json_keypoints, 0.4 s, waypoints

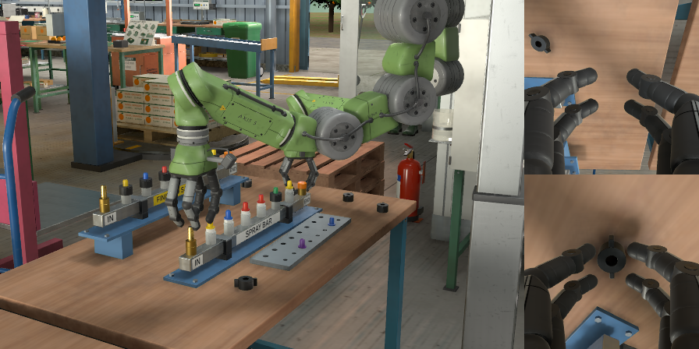R 484 -360 38, 1 0 -100, -88 -47 -1, 30, tips 18 -23 147, 18 23 146, -18 23 147, -18 -24 146. L 425 495 203, 0 0 -100, 17 99 0, 28, tips 18 22 147, 18 -22 146, -18 -22 147, -18 22 147. Base. Camera -148 1669 633, 34 -91 -26, -94 -35 0
{"right": {"points": [482.9, -360.2, 158.1, 506.2, -348.3, 38.3, 461.8, -371.7, 37.9], "thumb": [18.2, -22.8, 146.7], "index": [18.4, 23.4, 146.4], "middle": [-18.4, 22.9, 146.7], "ring": [-18.4, -23.8, 146.2]}, "left": {"points": [425.2, 495.3, 323.1, 429.2, 518.9, 203.1, 421.1, 471.3, 203.2], "thumb": [18.4, 22.1, 146.7], "index": [18.4, -22.2, 146.2], "middle": [-18.4, -22.1, 146.7], "ring": [-18.4, 22.1, 146.5]}, "base": [0.0, 0.0, 0.000]}

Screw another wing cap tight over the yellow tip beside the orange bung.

{"right": {"points": [485.1, -359.2, 140.7, 500.8, -351.3, 20.7, 470.7, -367.4, 20.6], "thumb": [18.2, -14.1, 146.7], "index": [18.4, 14.9, 146.4], "middle": [-18.4, 14.5, 146.7], "ring": [-18.4, -17.0, 146.2]}, "left": {"points": [425.6, 495.0, 324.2, 429.6, 518.8, 204.2, 421.6, 471.0, 204.2], "thumb": [18.4, 22.8, 147.0], "index": [18.4, -21.6, 146.1], "middle": [-18.4, -22.1, 146.0], "ring": [-18.4, 22.3, 145.9]}, "base": [0.1, 0.0, 0.000]}
